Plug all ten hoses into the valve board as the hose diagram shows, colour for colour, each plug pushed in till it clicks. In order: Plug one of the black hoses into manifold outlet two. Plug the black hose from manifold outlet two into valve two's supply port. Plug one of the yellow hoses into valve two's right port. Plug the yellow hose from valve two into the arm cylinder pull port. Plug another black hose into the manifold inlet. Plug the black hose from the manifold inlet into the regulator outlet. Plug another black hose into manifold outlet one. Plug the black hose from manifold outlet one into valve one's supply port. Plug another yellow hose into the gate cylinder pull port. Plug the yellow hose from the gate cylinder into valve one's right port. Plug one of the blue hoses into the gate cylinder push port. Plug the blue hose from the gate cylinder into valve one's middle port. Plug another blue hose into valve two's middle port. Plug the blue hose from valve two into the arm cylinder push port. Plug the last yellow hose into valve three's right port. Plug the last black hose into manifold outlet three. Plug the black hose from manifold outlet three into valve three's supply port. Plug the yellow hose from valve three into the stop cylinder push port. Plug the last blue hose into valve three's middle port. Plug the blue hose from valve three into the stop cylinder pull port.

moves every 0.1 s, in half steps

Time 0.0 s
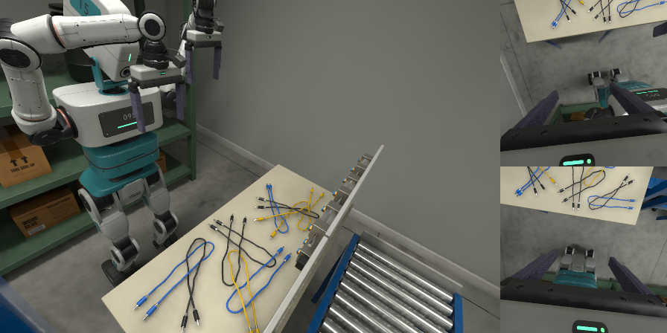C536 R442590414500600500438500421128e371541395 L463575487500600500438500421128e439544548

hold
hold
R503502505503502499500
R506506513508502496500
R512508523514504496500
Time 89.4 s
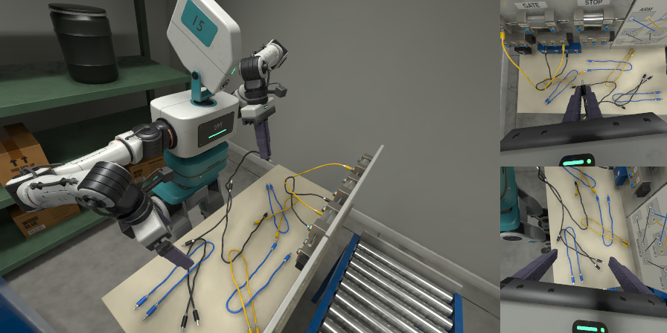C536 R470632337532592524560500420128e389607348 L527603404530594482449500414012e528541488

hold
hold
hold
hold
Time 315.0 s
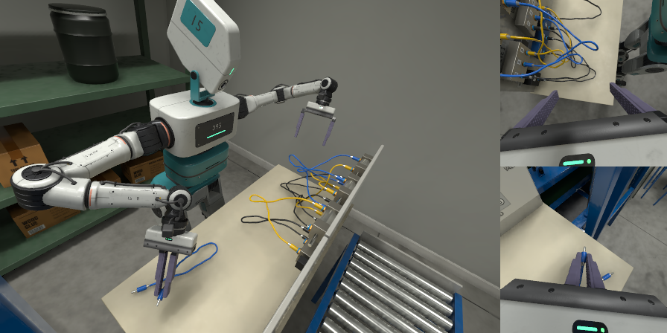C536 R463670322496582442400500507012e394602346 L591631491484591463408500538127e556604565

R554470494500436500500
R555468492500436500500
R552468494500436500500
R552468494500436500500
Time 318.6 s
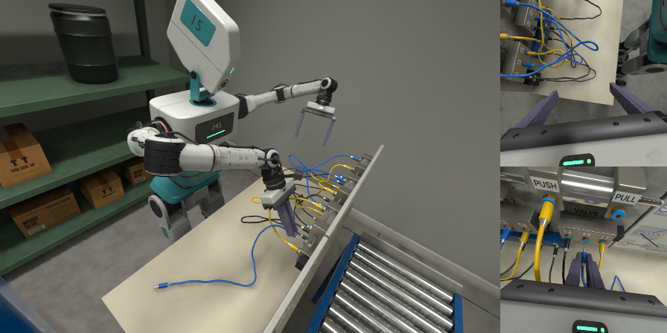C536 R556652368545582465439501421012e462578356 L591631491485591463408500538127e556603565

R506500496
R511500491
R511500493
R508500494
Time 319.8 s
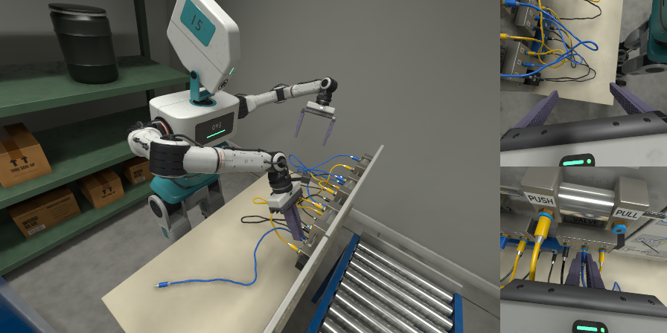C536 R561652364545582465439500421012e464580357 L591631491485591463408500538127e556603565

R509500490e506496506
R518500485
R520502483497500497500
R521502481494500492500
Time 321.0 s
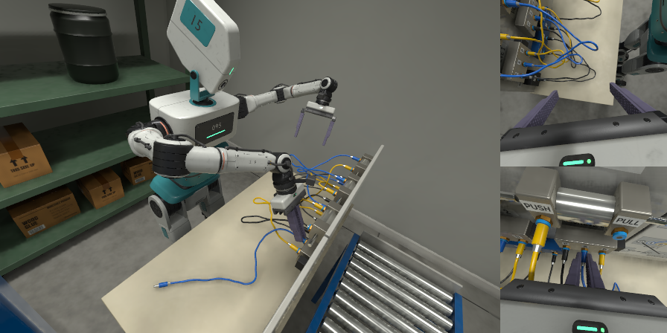C536 R562652363543584467438500421012e466580358 L591630491485591463408500538127e556603565

hold
hold
R501498498
R497498501499500497516
hold
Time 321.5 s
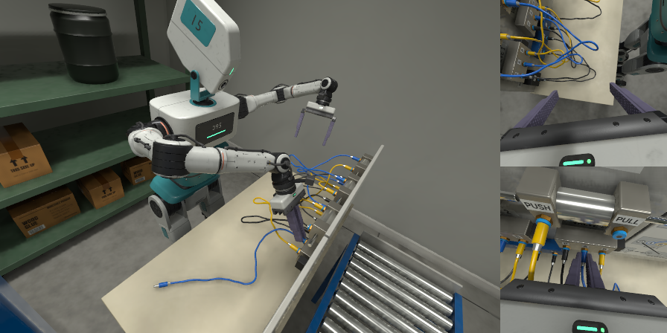C536 R562652363543584466438500421012e465580357 L591631490485591463408500538127e556603565

hold
hold
hold
R497500501
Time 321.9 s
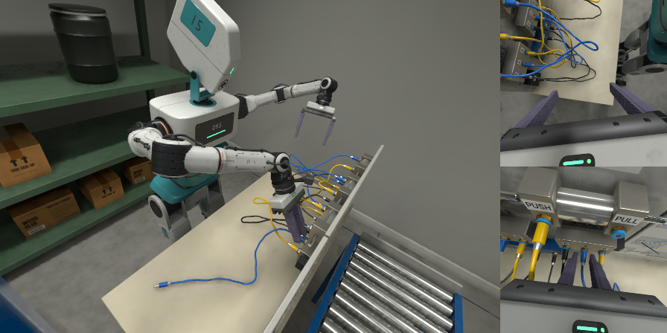C536 R562651363544583466438500421028e465580357 L591631491485591463408500538127e556603565

R497500501
R495492503
R489478509
R477452520e482468505
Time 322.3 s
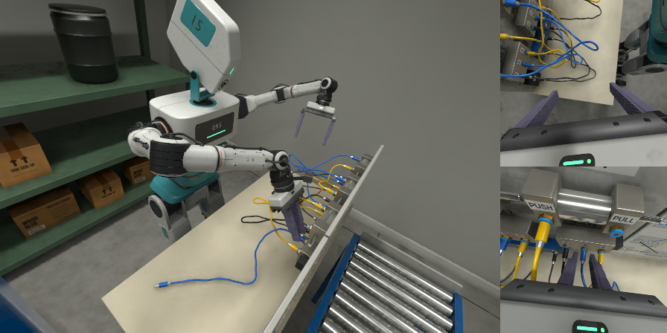C536 R560649364544583466438501421028e464578357 L591631490485591463408500538127e556603565

R464428528e470452507
R449422528499506502500
R435436519501516503506
R422470500503532503500
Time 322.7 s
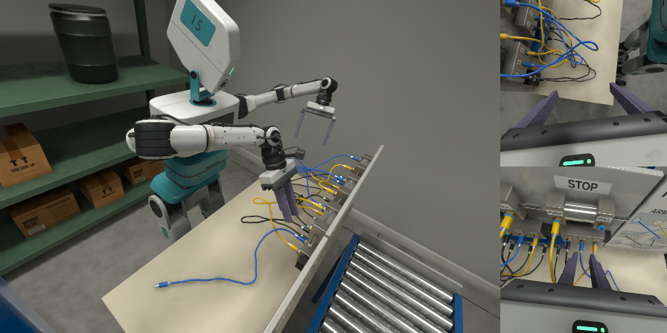C536 R550634370542583464434500425028e456569358 L591631491485591463408500538127e556603565

R410504480504548506500
R402528466506558506500e476488497
R395538460506564506500e475494494
R392540457507566504500e472502489
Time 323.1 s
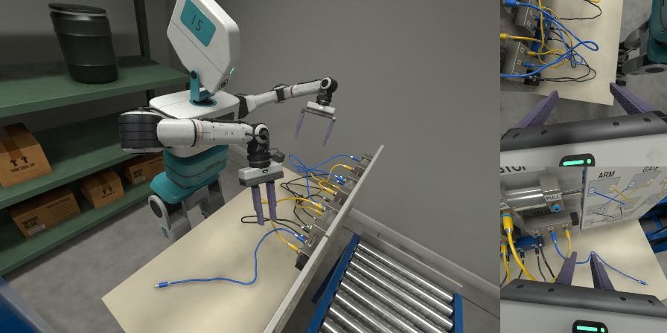C536 R529638364522586454410501457034e450566357 L591631491484591463408500538127e556603565

R391542459507566504500
R391544461508566502500
R393546461508566502500
R393548461508564502500e453520477
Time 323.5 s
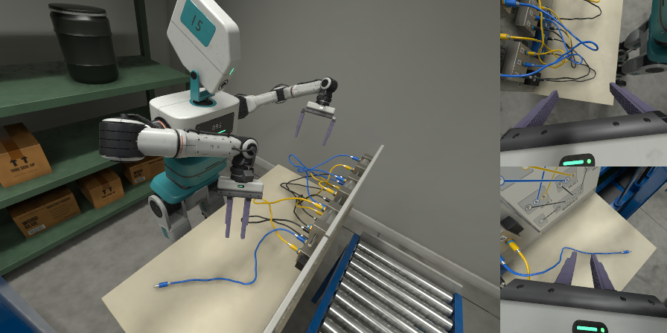C536 R505647355498589455400501506034e441569352 L591631491485591463408500538127e556604565

R394550464508564501500
R393550466507564498500
R393554466507564498500
R396556465505564497500
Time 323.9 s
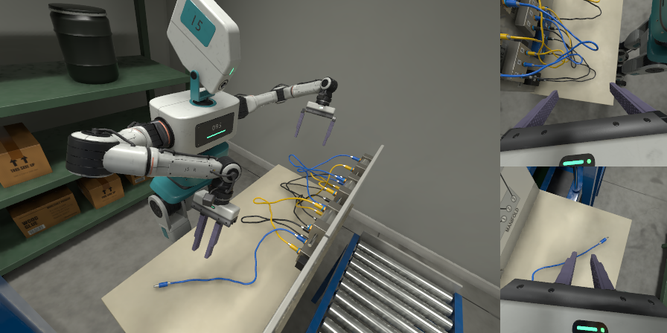C536 R481659346479592466415500553034e426577346 L591631491484591462408500538127e556604565

R398556465505564497500e416560481
R405552470505558497500e414566487
R416548473503550497500e420566495
R443532482501534498500e443546501
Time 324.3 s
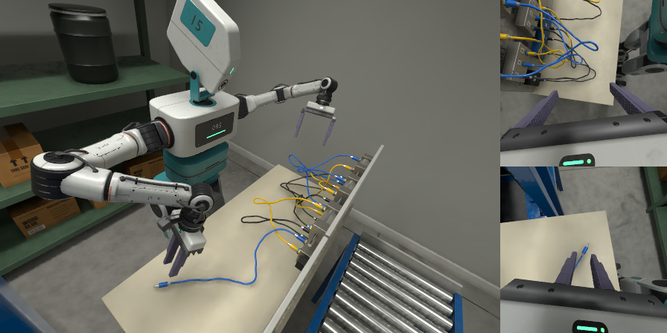C536 R460670339470594481446500584034e408591343 L591630490485591462408500538127e556603565

R470516490500520500500
R489506496500508500500
hold
hold
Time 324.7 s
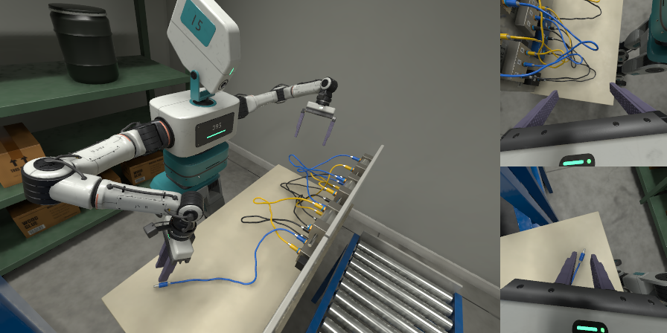C536 R456673338469594484454500589034e403594344 L591631491485591463408500538127e556603565

hold
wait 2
R503500499
hold
hold
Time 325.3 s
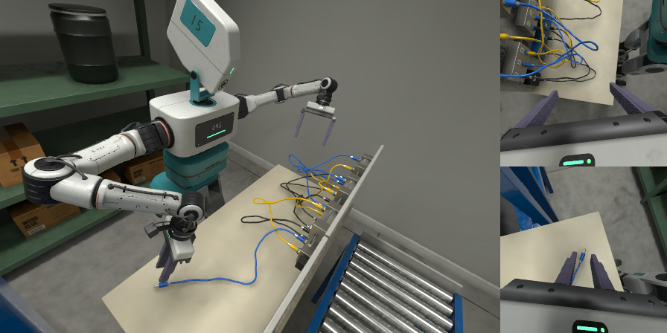C536 R457673338469594484454500589034e404594344 L591631491485591463408500538127e556603565

hold
R500510500499500504500
R500524500496502505500
R503546499495502509500e533514489
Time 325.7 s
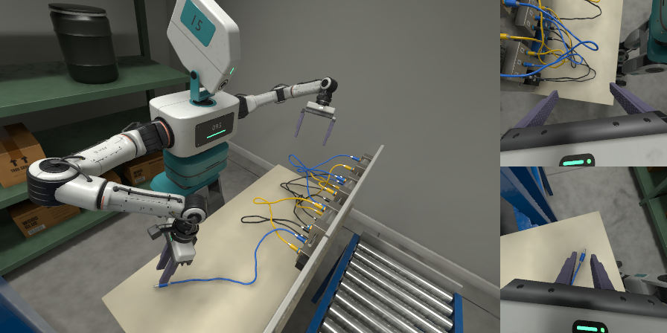C536 R457676338466592483455500589034e406594343 L591631491485591463408500538127e556603565

R503562499494502513500e549522486
R503560499495500509500e539520489
R503546499497500503500e519520493
R500530500e508522496
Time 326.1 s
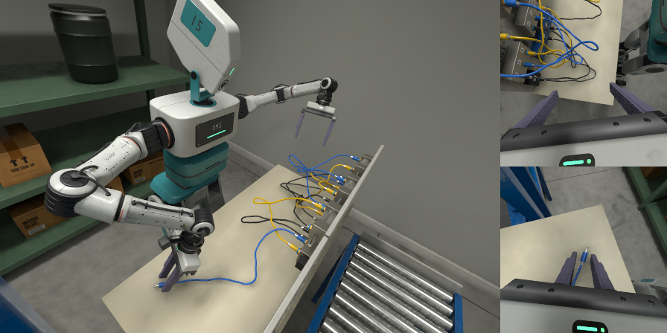C536 R457688338460590480455500589034e415599341 L591630491485591463408500538127e556604565

R500518500e501518498
R500508500
hold
hold
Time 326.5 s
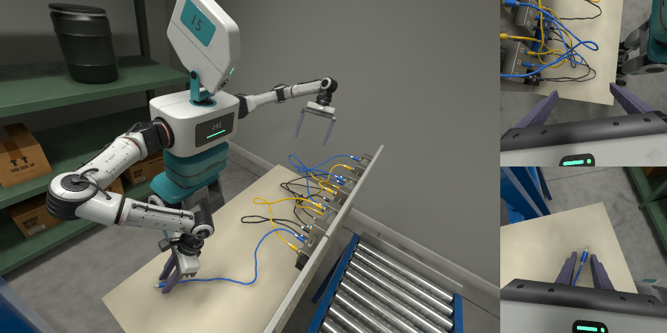C536 R457690338461590480455500589034e415601340 L591631491485591463408500538127e556603565

R500500500500500500466
hold
hold
hold
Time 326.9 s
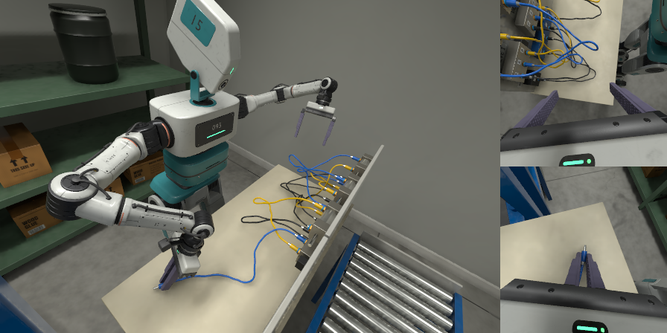C536 R457690338461590480455500589012e415601341 L591631491485591463408500538127e556603565

hold
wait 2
R500492500
R500478500
R500456500
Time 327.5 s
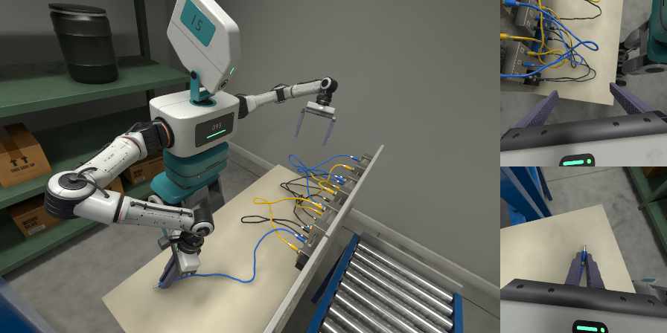C536 R457686338461590480455500589012e414600341 L591631490485591463408500538127e556603565

R500444500
R500452500
R500470500
hold
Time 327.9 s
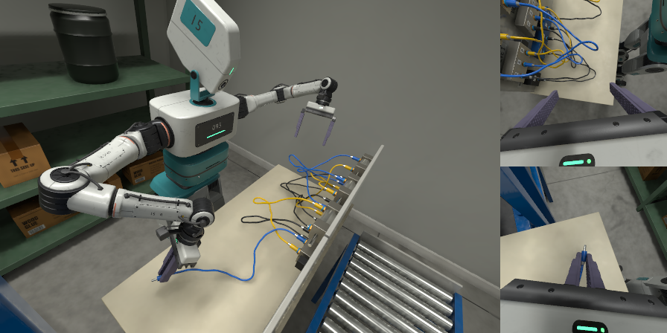C536 R457677338461590480455500589012e411598341 L591631491485591463408500538127e556603565

R500496500
hold
R500500500
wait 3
R500502500
hold
